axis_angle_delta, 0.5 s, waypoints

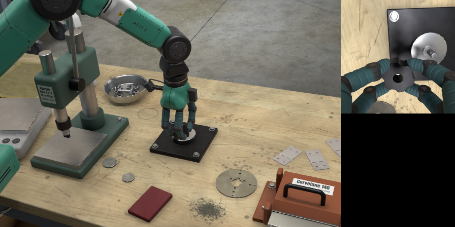R 375 -456 87, 0 0 -100, 98 -19 0, 20, tips 19 -16 144, 18 20 145, -18 16 144, -18 -20 145. Camera -597 -738 818, 79 25 -55, 24 -97 -9

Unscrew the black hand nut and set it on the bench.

position: -6.7 -0.9 -1.7; rotation: -0.01 0.01 -1.00 42.1; gripper: 0.5; thumb: -0.1 2.5 -1.3; index: 0.1 -4.2 -2.6; middle: 0.1 -3.5 -2.1; ring: 0.1 4.3 -2.6
